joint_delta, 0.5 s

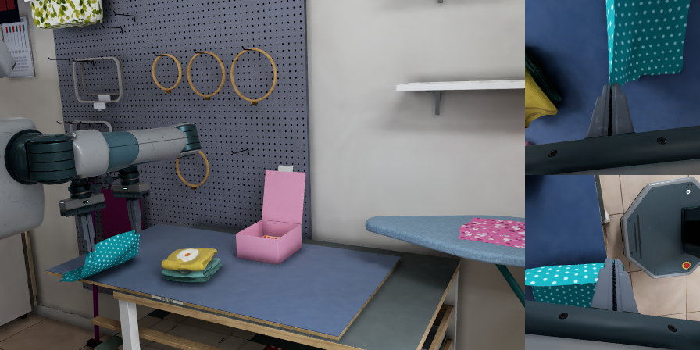R joints 90 11 -106 137 80 -83 -128, 331 -27 134, 0 -7 -100, -96 27 -2, 2. L joints 79 15 -88 103 80 -87 -93, 538 -30 135, 0 -7 -100, 1 100 -7, 2. Torso joints 658. Base. Camera -732 -1299 657, 84 50 -20, 50 -86 -4

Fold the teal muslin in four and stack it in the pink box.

R482531461514462498491498 L475469493466475526496498 B500500500
